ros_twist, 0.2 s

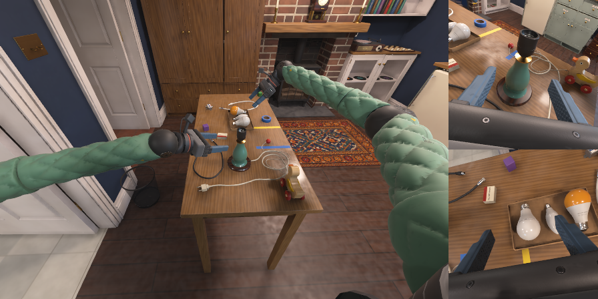R 990 -375 160, 10 66 -74, 99 -15 0, 88. L 667 -120 168, 29 -89 -34, -95 -31 0, 77. Camera 147 -21 580, 74 -17 -65, -22 -97 0

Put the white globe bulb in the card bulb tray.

finished: true
